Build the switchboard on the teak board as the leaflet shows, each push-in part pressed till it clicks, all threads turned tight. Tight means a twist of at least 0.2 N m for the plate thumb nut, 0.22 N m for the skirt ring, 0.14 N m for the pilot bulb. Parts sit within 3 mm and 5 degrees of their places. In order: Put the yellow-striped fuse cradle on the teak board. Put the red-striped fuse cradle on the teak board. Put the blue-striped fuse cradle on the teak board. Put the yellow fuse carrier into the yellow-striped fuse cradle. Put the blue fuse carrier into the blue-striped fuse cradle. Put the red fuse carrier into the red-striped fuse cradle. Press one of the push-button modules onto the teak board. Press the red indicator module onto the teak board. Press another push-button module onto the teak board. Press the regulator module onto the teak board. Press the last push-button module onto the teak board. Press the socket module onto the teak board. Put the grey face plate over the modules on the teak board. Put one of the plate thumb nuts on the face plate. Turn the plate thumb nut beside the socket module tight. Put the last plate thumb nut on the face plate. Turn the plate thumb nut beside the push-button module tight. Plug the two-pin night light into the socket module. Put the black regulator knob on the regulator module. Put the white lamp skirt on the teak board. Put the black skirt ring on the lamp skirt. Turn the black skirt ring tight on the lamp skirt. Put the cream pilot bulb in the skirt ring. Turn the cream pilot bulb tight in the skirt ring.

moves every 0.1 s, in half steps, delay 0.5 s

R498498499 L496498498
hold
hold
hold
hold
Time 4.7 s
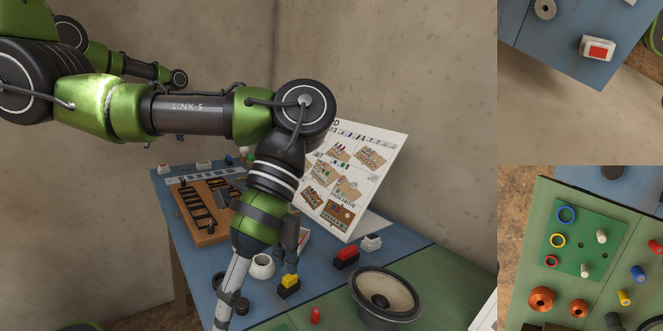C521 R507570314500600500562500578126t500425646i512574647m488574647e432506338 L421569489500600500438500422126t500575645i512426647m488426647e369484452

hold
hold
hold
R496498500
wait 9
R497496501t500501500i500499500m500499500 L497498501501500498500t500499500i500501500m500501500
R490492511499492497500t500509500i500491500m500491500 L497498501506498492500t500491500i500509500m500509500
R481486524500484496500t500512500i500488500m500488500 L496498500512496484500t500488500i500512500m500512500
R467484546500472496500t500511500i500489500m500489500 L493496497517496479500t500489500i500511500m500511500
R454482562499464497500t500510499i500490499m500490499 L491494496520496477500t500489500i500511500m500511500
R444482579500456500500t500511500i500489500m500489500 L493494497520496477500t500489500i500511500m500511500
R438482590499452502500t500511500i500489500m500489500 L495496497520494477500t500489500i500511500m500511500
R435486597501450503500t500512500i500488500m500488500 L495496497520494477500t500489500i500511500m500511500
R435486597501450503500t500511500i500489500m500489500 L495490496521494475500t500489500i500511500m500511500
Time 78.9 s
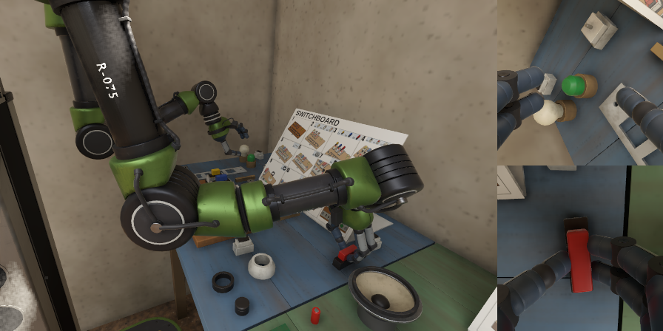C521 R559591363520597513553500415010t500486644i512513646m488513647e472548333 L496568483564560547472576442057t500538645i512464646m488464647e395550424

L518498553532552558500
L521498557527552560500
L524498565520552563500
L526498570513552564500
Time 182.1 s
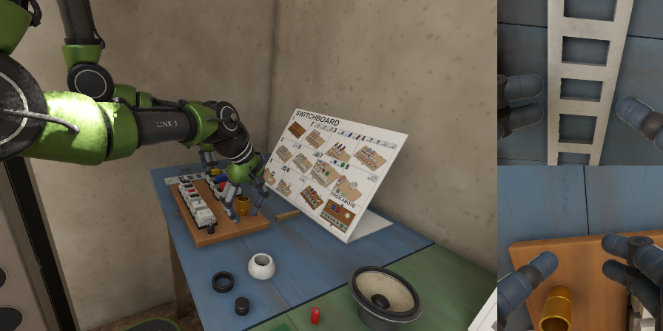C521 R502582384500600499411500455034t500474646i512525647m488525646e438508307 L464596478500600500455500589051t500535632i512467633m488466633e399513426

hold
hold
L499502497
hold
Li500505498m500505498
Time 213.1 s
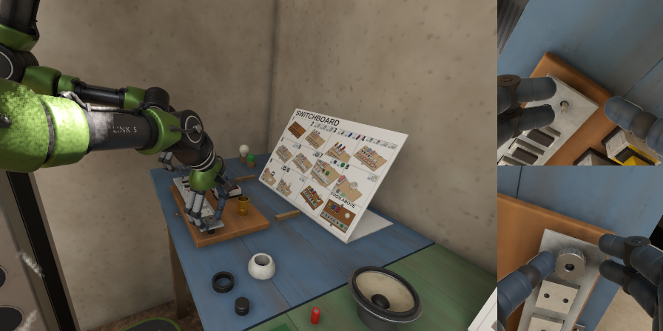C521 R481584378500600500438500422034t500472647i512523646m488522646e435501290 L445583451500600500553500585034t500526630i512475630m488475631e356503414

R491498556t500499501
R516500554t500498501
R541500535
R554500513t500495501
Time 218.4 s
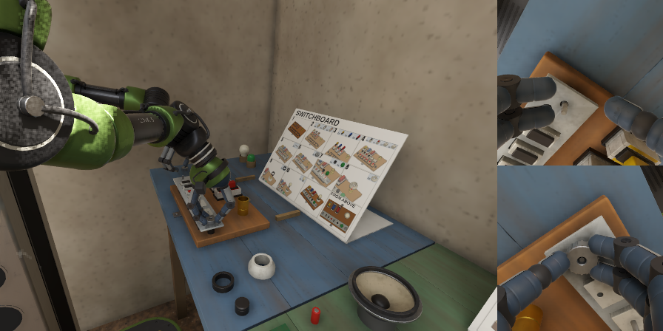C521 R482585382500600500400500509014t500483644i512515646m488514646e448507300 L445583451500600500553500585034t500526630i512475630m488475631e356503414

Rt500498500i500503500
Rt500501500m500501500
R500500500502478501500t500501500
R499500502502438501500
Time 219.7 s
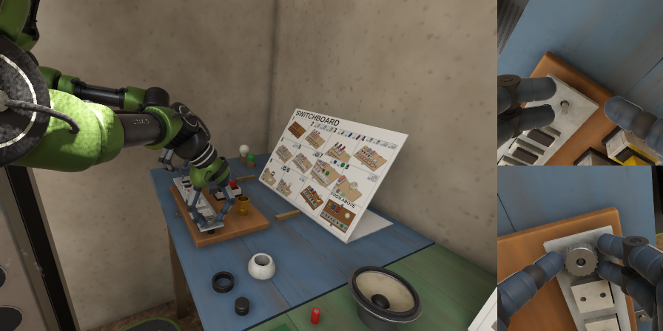C521 R481585381499600498408499462026t500478645i512522647m488521646e445505295 L445583451500600500553500585034t500526630i512475630m488475631e356503414

Rt500501500i500499500m500499500
Rt500513494i500491496m500490496
Rt500523489i500484493m500483493
Rt500526487i500480491m500480491
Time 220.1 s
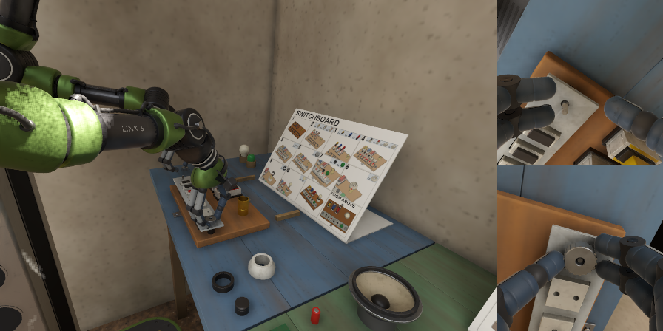C521 R481585382500600499436499423022t500480646i512519647m488519647e438503293 L445583451500600500553500585034t500526630i512475630m488475631e356503414

R498500499500516500500m500480491
R499498497500540500500t500525487i500480491m500478490
R499498497500562500500i500479491
R501498498501576498500t500526487
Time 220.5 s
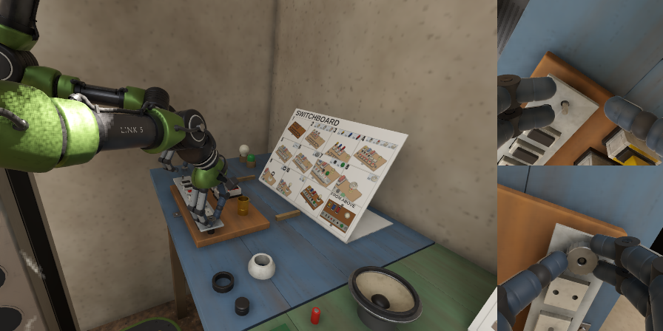C521 R482585382500600500439500421016t500483645i512515646m488516646e437503293 L445583451500600500553500585034t500526630i512475630m488475631e356503414

R501498498501582498500
R501498498501584498500
R501498498501584498500
R499498497499582497500
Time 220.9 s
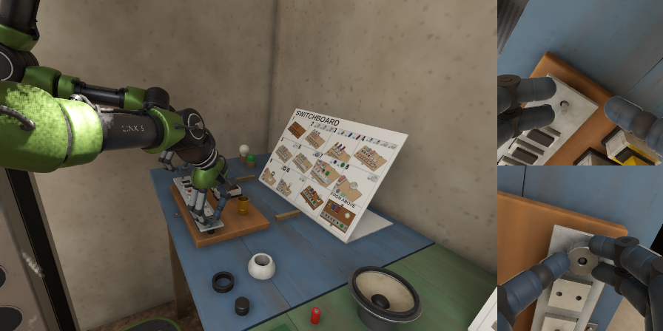C521 R482585382500600500430499428014t500484644i512515646m488515646e438503293 L445583451500600500553500585034t500526630i512475630m488475631e356503414

R499498497498582499500
R499498497498580499500t500524488i500481492m500481492
R501498498500566500500t500512495i500491496m500490496
Rt500499500i500500501m500500501
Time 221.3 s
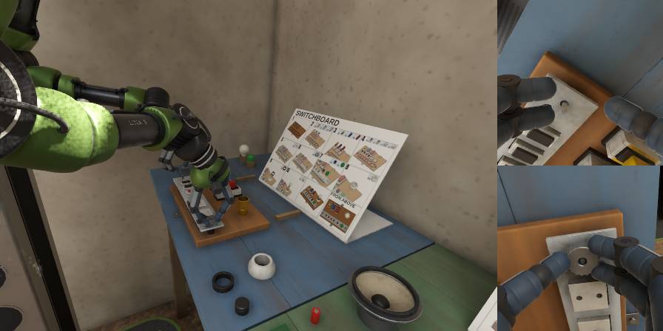C521 R482585382500600500406500465014t500484644i512515646m488515646e444505295 L445583451500600500553500585034t500526630i512475630m488475631e356503414

Rt500498500i500501500m500501500
R500498500500506500500t500497500i500502500m500502500
Rt500497500i500503499m500502499
hold
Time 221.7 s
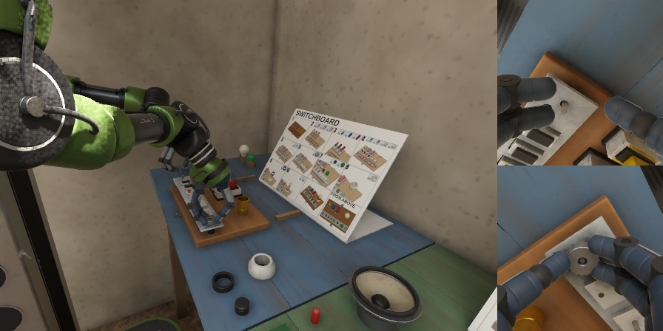C521 R482585381500600500400500510014t500484644i512515646m488515646e448507300 L445583451500600500553500585034t500526630i512475630m488475631e356503414

Rt500499500m500502500
Rm500501500
R498500499t500501500
Ri500501500m500501500
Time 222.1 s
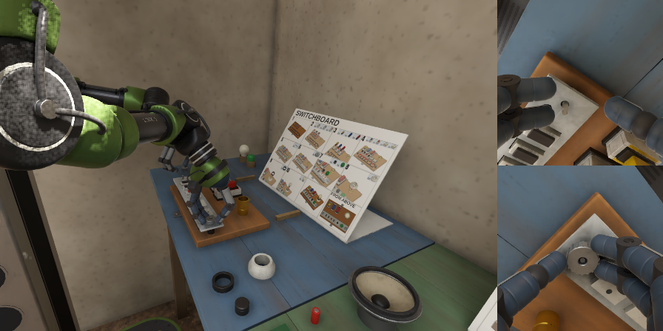C521 R482584381500600500403500522020t500481644i512517646m488518647e449508303 L445583451500600500553500585034t500526630i512475630m488475631e356503414

Rt500499500i500502500
Rt500498501i500502501m500502500
Ri500502501
Rt500498501
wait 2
R500500500500492500500
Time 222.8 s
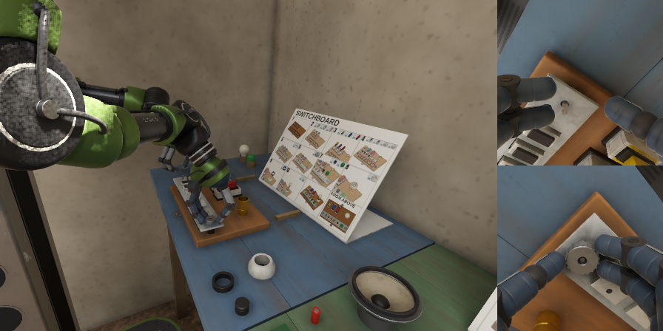C521 R482585381500600500403500523024t500479645i512520646m488520646e449508303 L445583451500600500553500585034t500526630i512475630m488475631e356503414

R500500500500456500500
R500500500500414500500
R500500500500382500500
R499498502500372500500
R497498501501378498500
R499498502503390499500
R499498502503408499500t500505500i500495500m500496500
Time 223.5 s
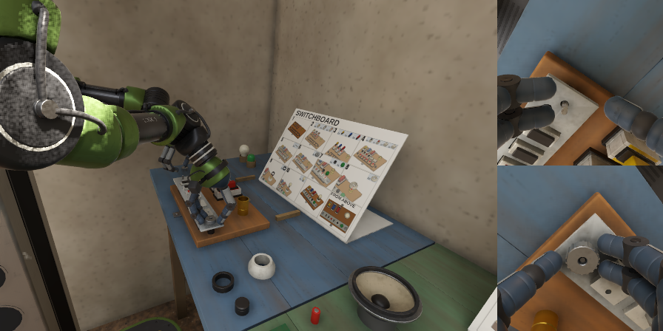C521 R482585382500600500401500517027t500477646i512522647m488521646e448508302 L445583451500600500553500585034t500526630i512475630m488475631e356503414

R503496504505438498500
Rt500505500i500495500
R502498501503488499500t500499500i500495500m500496501
R500500500i500495500m500496501
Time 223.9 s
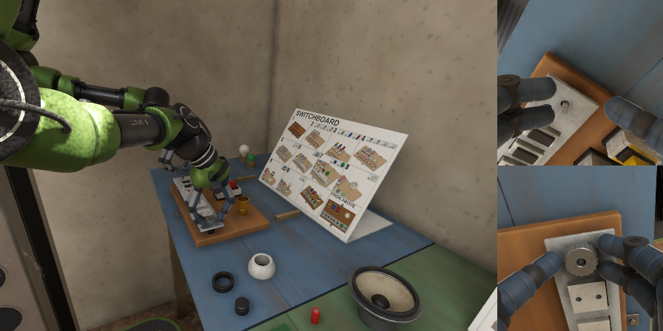C521 R481585381499600498412498453028t500477646i512522647m488522646e444505295 L445583451500600500553500585034t500526630i512475630m488475631e356503414

Rt500502499i500498499m500499500
Rt500515495i500490496m500491496
Rt500525489i500483492m500484492
R500500500500508500500t500527486i500479490m500480491
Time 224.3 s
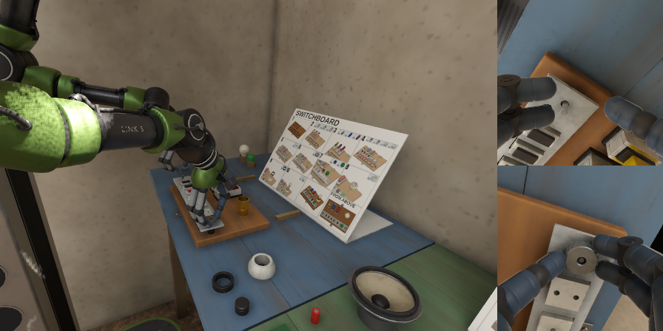C521 R482584382500600500438500422020t500481646i512518647m488518646e437503293 L445583451500600500553500585034t500526630i512475630m488475631e356503414

R500500500500530500500t500522489i500482492m500484493
R499498497500554500500t500517493i500486494m500487495
R501498498500572500500i500485494
R501498498501580498500t500521491i500483493m500485494
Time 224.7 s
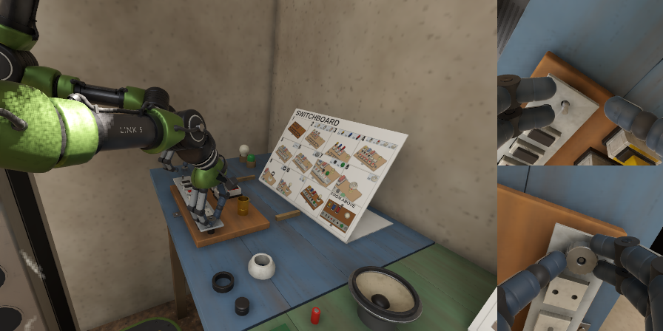C521 R481584382500600500439500421017t500482645i512516647m488516647e437503293 L445583451500600500553500585034t500526630i512475630m488475631e356503414

R501498498501582498500t500524489i500481492m500483493
R501498498501582498500t500520490i500484493m500485494
R501498498500582500500t500519491i500485494m500486494
R501498498498582499500t500517493i500486495m500488495
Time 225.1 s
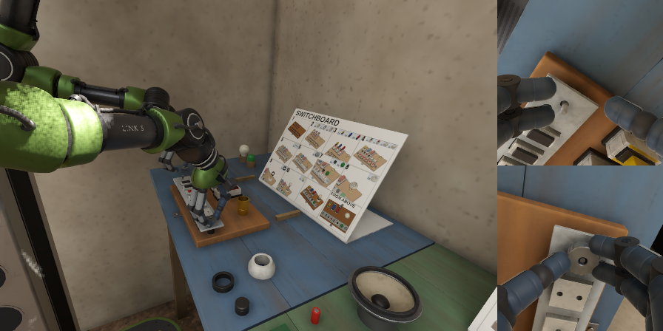C521 R482585382500600500430500429015t500484644i512515646m488516646e439503293 L445583451500600500553500585034t500526630i512475630m488475631e356503414

R500498500498582499500t500518492i500486494m500487495
R498498499498576499500t500512495i500490496m500490496
R500498500500552500500t500503499i500497499m500497499
R500498500500528500500t500499500i500501500m500501500
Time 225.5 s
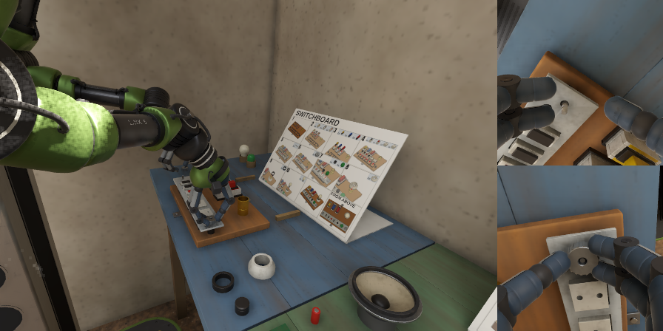C521 R482585382500600500406500466014t500484645i512515646m488516646e445505295 L445583451500600500553500585034t500526630i512475630m488475631e356503414

Rt500498500i500503500m500502500
Rt500497500i500504500m500502500
Rt500497500m500502500
R500500500i500502500
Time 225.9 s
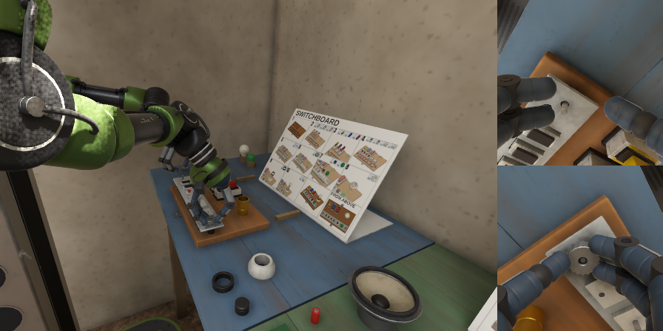C521 R482585381500600500401500510015t500484645i512515646m488516646e448508301 L445583451500600500553500585034t500526630i512475630m488475631e356503414

Rt500499500
R498500499500488500500
R498500499500450500500
R498500499500410500500i500501500
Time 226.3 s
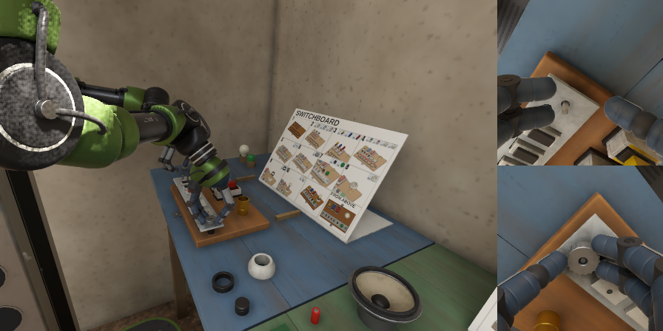C521 R482584381500600500403500522020t500481645i512518646m488519646e449508303 L445583451500600500553500585034t500526630i512475630m488475631e356503414

R500500500500380500500t500499500i500502500m500501500
R499498502500372500500t500498500
R499498502503380499500
R499498502503392499500m500501500
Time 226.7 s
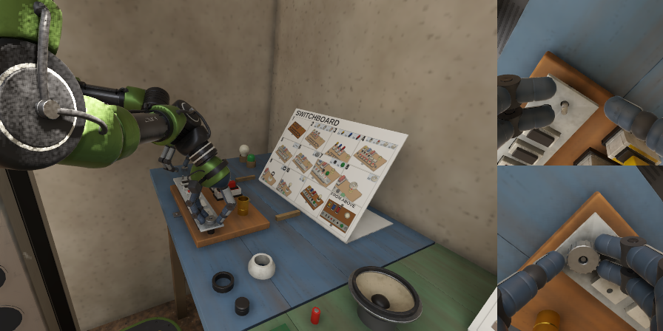C521 R482584382500600500402500521024t500479645i512520646m488520646e449508303 L445583451500600500553500585034t500526630i512475630m488475631e356503414

R501498503503412499500t500504501i500495500m500495500
R503498504504442497500t500507501m500495500
Rt500504500m500495500
Rt500503500i500495500m500495500
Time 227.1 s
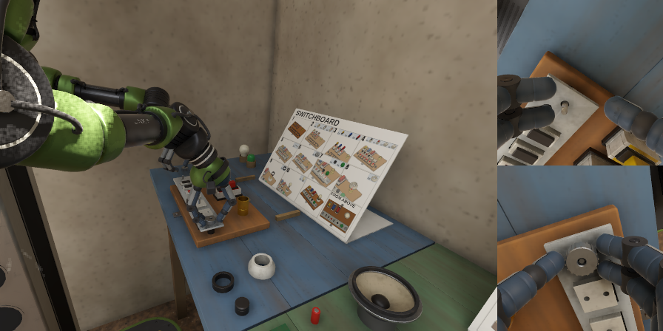C521 R482585381499600499406499467026t500478645i512521646m488521647e445506296 L445583451500600500553500585034t500526630i512475630m488475631e356503414

Rt500504498i500498499m500498499
Rt500515494i500490496m500489496
Rt500524488i500482492m500482492
Rt500527486i500480491m500479490
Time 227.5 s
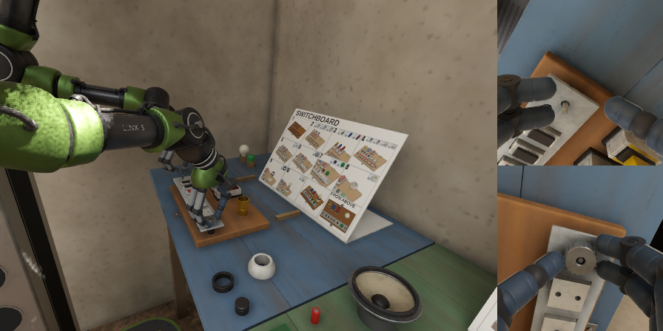C521 R481585382500600499435499424021t500480646i512519646m488519647e438503293 L445583451500600500553500585034t500526630i512475630m488475631e356503414

R498498499499510502500m500479491
R499498497499532502500t500526486i500479491m500478490
R499498497500556500500t500527486
R499498497501572498500m500478490
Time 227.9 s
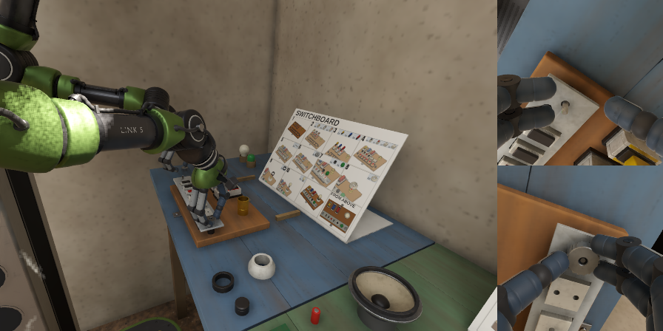C521 R482585382501600500439500421016t500483645i512516646m488517646e437503293 L445583451500600500553500585034t500526630i512475630m488475631e356503414

R498498499501580498500
R500498500501584498500t500526486i500483492
R499498502501578498500
R499496502501564498500
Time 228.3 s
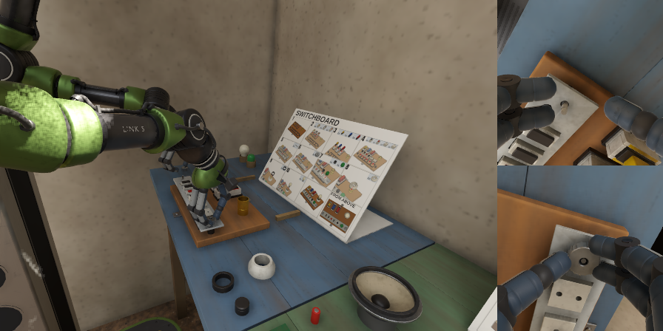C521 R482585382500600499432499427014t500484644i512515645m488516646e438503293 L445583451500600500553500585034t500526630i512475630m488475631e356503414

R498496504501546498500
R500500500500494500500
R499500502t500526487i500485493m500476489
hold
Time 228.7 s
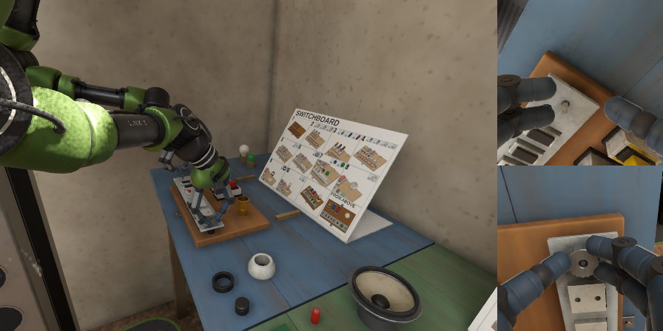C521 R482585381500600500408500461013t500485644i512513645m488517646e444505294 L445583451500600500553500585034t500526630i512475630m488475631e356503414

hold
R497500501500498500500
Lt500501500
Lt500506506i500495505m500495505
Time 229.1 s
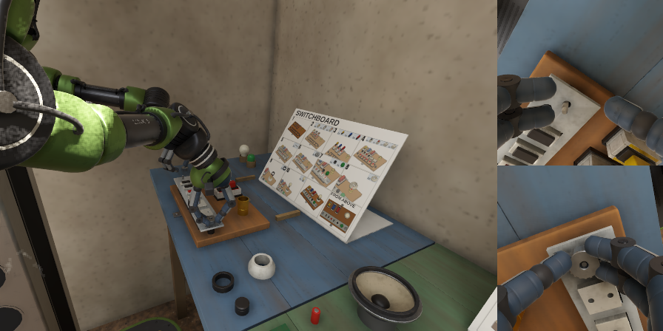C521 R482585381500600500403500477013t500485644i512512645m488518646e446506297 L445583451500600500553500585034t500526630i512475630m488475631e356503414

Lt500522515i500479515m500480515
Lt500538516i500462516m500462516
Lt500538510i500458510m500459510
hold
Lm500487499
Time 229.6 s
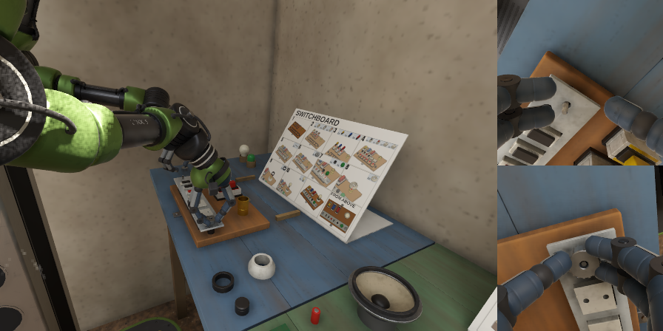C521 R482585381500600500404500471013t500485644i512512645m488517646e445505296 L445583451500600500553500585034t500526630i512475630m488475631e356503414

Lt500507499i500496499m500496499
Rm500475489
Rt500520491i500489495m500481492
Rt500507498i500496499m500493498
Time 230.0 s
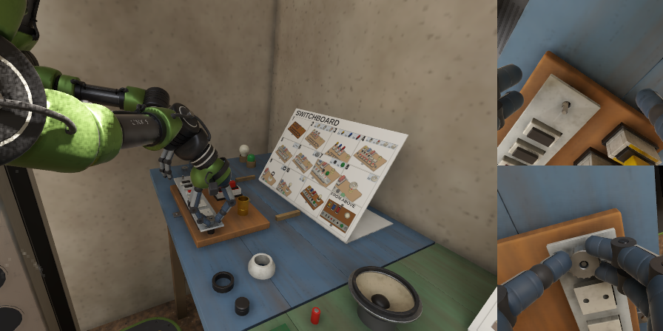C521 R482585381500600500404500471013t500485644i512512645m488517646e445505296 L445583451500600500553500585104t500561647i512440648m488440648e356503414

Rt500499500i500501500m500501500
Rt500498500i500502500m500502500
R499500502t500497500i500503500m500503500
Rt500497500i500504500m500504500
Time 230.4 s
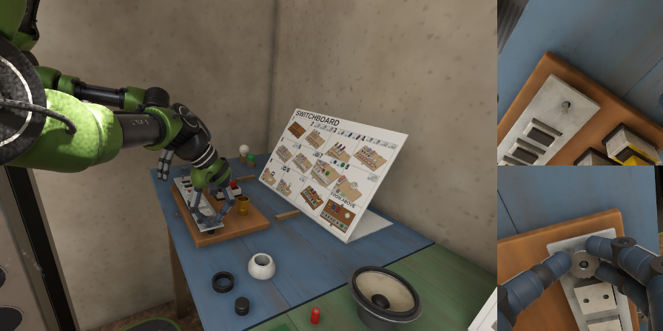C521 R482585381500600500404500471013t500485644i512512645m488517646e445505296 L445583451500600500553500585126t500575646i512426646m488427647e356503414

hold
Rm500501500
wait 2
R498496499 L499498502t500495500i500505500m500504500
R498484499 L497490510500494500500t500488500i500513500m500512500
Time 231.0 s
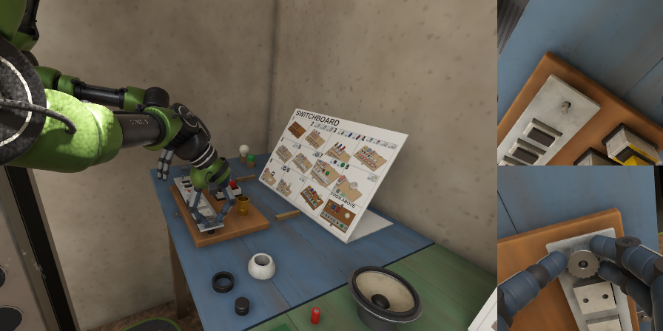C521 R482585381500600500404500471021t500481645i512516645m488521646e445505296 L445583451500600500553500585126t500575646i512426646m488426647e356503414

R499470497500502500500t500497500i500504500m500502500 L495482524500488500500i500512500m500512500
R504464487500518500500t500496500i500505500 L492482543500478500500t500489500i500511500m500511500
R510464474500536500500t500496501i500506501m500502500 L490490562500470500500t500489500i500512500m500511500
R515476460500558500500t500497501m500502500 L489500577500462500500t500489500i500512500m500511500
R519486451500570500500 L487508587500456500500t500489500i500512500m500511500
R523496449500580500500 L484516592500454500500t500490500i500512500m500511500
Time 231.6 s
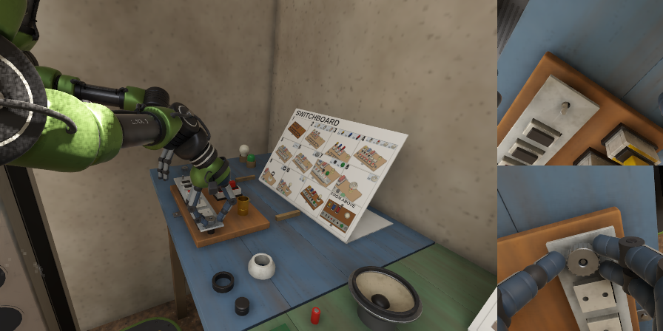C521 R482584381500600500404500471024t500480645i512518645m488522646e446505296 L445582451500600500553500585121t500570646i512432647m488432647e356503413

R524500445498582499500t500499500 L485520595502454501500t500489500i500512500m500512500
R523504444498584499500i500501500 L485524595502454501500t500489500i500512500m500512500
R521506443498584499500 L486526593502454501500t500489500i500512500m500512500
R521508443498584499500 L486528584502458501500t500489500i500512500m500512500
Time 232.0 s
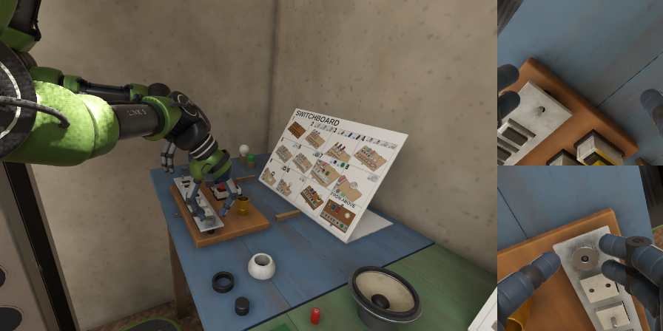C521 R483579378500600500401500486032t500475645i512523646m488524646e444505294 L444580460501600500540500592092t500556646i512447647m488446647e361504408

R523508444498584499500 L486528573502462501500t500488500i500511500m500512500
R524510442498584499500 L490528557502472501500t500489500i500505500m500505500
R522510442498584499500 L493526541502480501500t500494500i500504500m500505500
R522512442500586500500 L495520524t500497499m500503499
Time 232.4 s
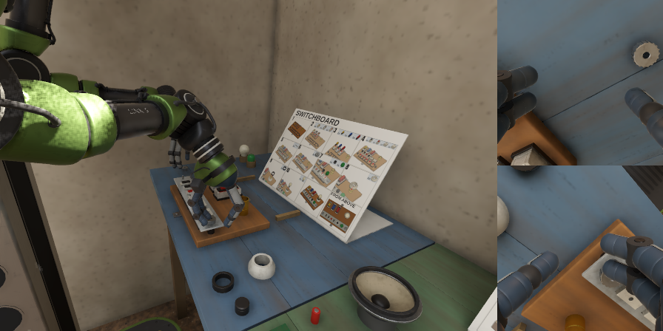C521 R487579369500600500405499531034t500474646i512524646m488525646e441505295 L442583475501600499515500599066t500543646i512461647m488459647e372508406

R521512443500586500500 L497510512500494500500m500503500
R522512442500584500500 L498502504500498500500
R522512442498584499500
R522514442498584499500
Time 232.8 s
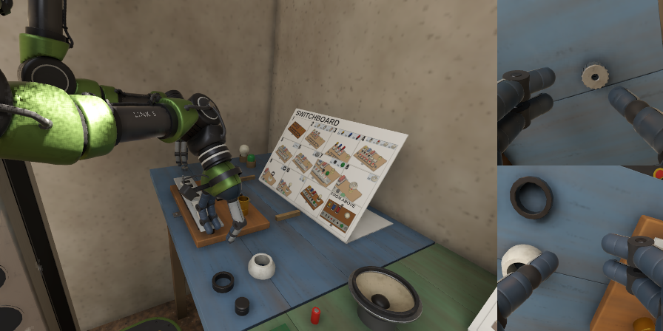C521 R490580360500600500429500570034t500474646i512525646m488525646e436505299 L440588487501600500493500600040t500530646i512473647m488472647e382510410

R523514444498584499500
R521516443500584500500
R521518443501582498500
R520520445501578498500
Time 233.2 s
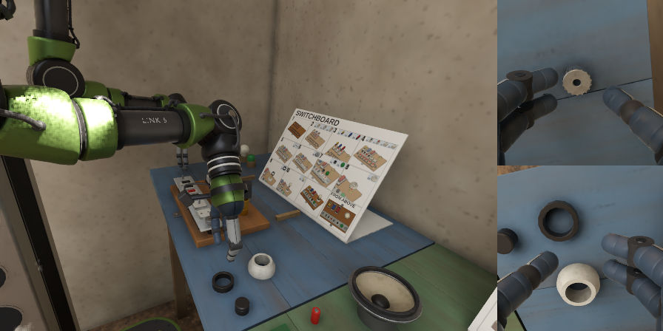C521 R494582351500600501469499595034t500474646i512525646m488525646e431506306 L439590491501600500488500599035t500527645i512475647m488475647e385511412

R519520451500570500500
R515520460499556502500
R511518472498542504500
R506514483
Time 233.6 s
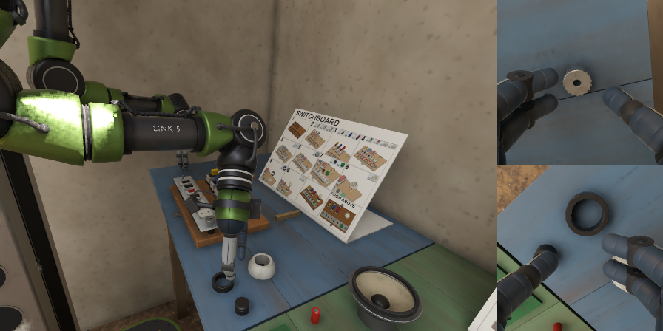C521 R498584342501600501516499599034t500474646i512525646m488525646e429508315 L439590490500600500488500599034t500527645i512475647m488475647e384511412

R502508492497512501500
hold
R498500499
hold
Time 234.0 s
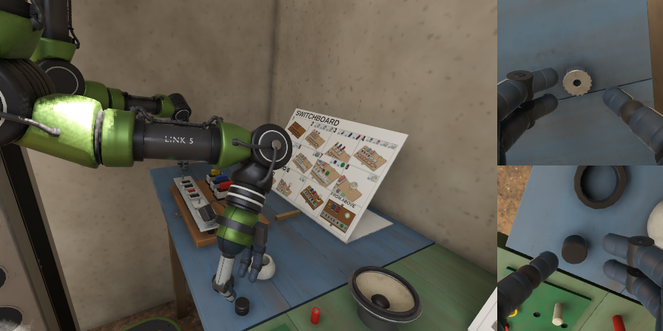C521 R501588334501600501554498584034t500474646i512525646m488525646e430509323 L439590490500600500489500599034t500527645i512475647m488475647e384511412

hold
L498512499
L498524499
L498532499
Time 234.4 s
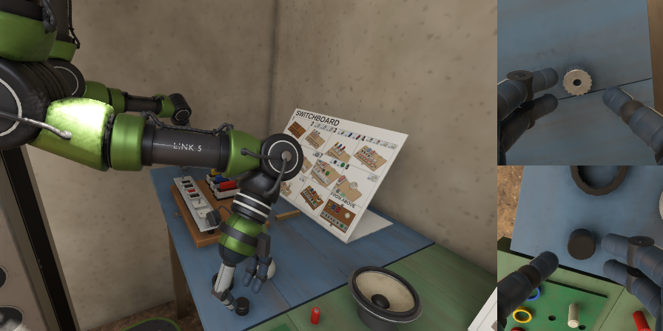C521 R502589332500600500562500578034t500474646i512525646m488525646e432510325 L439590490500600500489500599034t500527645i512475647m488475647e384511412

L498530499
L498522499
hold
hold
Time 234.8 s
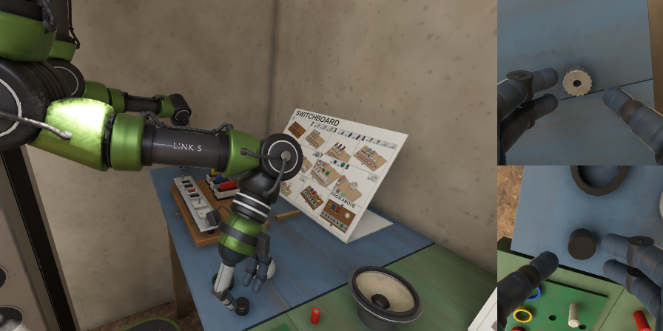C521 R502589332500600500562500578034t500474646i512525646m488525646e432510325 L439591490500600500489500599034t500527645i512475647m488475647e384511412

Lt500497501i500504500m500505500
Lt500489501i500512500m500513500
Lt500488500i500512500
Lt500493500i500505500m500502500
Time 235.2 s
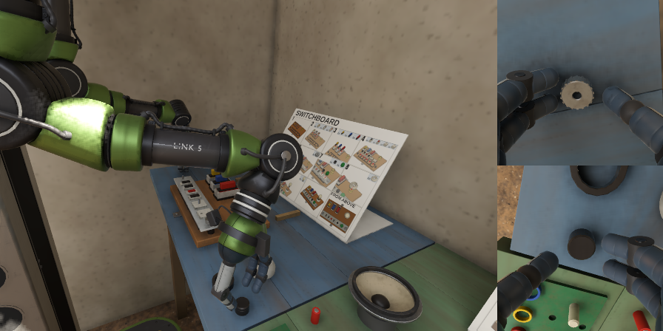C521 R502589332500600500562500578034t500474646i512525646m488525646e432510325 L439596490500600500489500599034t500527645i512475647m488475647e385511413

Lt500491496i500506497m500507497
Lt500482491i500514494m500515493
Lt500481490i500515493m500517492
Lt500481491i500516493m500519492
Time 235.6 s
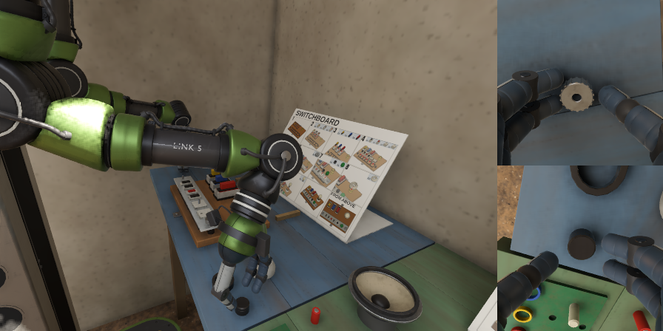C521 R502589332500600500562500578034t500474646i512525646m488525646e432510325 L439596490500600500489500599022t500521646i512481647m488482647e386511414

Li500517493
Li500516494
hold
hold
